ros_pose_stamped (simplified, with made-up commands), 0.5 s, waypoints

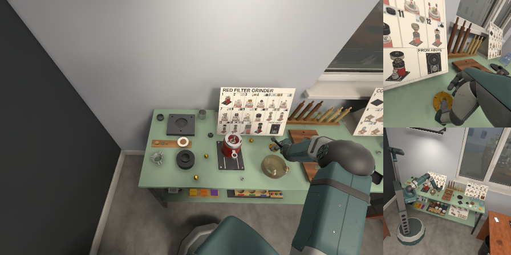R 670 257 22, 5 40 -92, 99 -14 0, 18, tips 17 24 106, 17 71 108, 6 43 74. Base. Head 49 54. Camera -12 229 861, 38 44 -81, 76 -65 0
pose: {position: {x: 0.6695, y: 0.2567, z: 0.0219}, orientation: {x: -0.739, y: -0.642, z: -0.153, w: 0.136}}
gripper: {position: 0.0183}
thumb: {thumb_x: 0.0170, thumb_y: 0.0237, thumb_z: 0.1064}
index: {index_x: 0.0167, index_y: 0.0705, index_z: 0.1082}
middle: {middle_x: 0.0061, middle_y: 0.0434, middle_z: 0.0741}
base: {forward: 0.0000, left: 0.0000, turn_left: 0.000}
head: {pan: 0.862, tilt: 0.949}

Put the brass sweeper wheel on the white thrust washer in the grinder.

pose: {position: {x: 0.6686, y: 0.2564, z: 0.0037}, orientation: {x: -0.721, y: -0.671, z: -0.126, w: 0.117}}
gripper: {position: 0.0147}
thumb: {thumb_x: 0.0170, thumb_y: 0.0252, thumb_z: 0.1059}
index: {index_x: 0.0172, index_y: 0.0685, index_z: 0.1067}
middle: {middle_x: 0.0061, middle_y: 0.0435, middle_z: 0.0737}
base: {forward: 0.0000, left: 0.0000, turn_left: 0.001}
